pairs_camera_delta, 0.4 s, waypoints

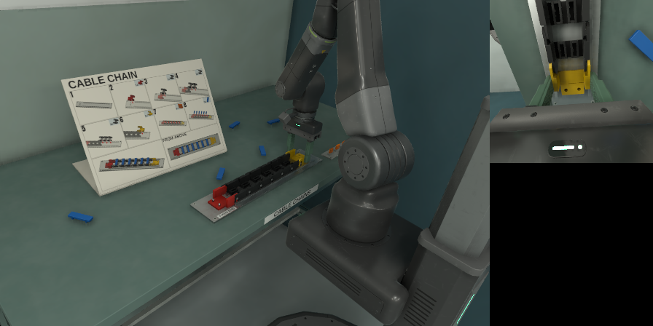R 168 -27 1159, -5 87 49, -72 -38 58, 56. Base. Camera 593, 8 -85 -52

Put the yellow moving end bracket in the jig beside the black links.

position x=+1 y=+4 z=+2 rotation rx=+1.4 ry=-0.4 rz=+1.2 grip=-10 | base forward=+1 left=-1 turn_left=+0.0
